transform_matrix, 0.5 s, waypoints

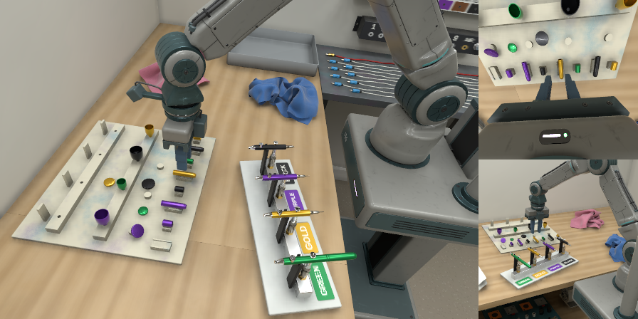R 575 203 878, 0 0 -100, 2 -100 0, 27. Base. Camera 441 654 1341, 3 -72 -70, -99 -13 9
matrix: 1.000 0.018 0.002 0.575 0.018 -1.000 0.004 0.203 0.002 -0.004 -1.000 0.878; gripper: 0.027
base: 0.000 0.000 0.000

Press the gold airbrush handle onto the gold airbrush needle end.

matrix: 1.000 0.015 0.002 0.586 0.015 -1.000 0.006 0.196 0.002 -0.006 -1.000 0.869
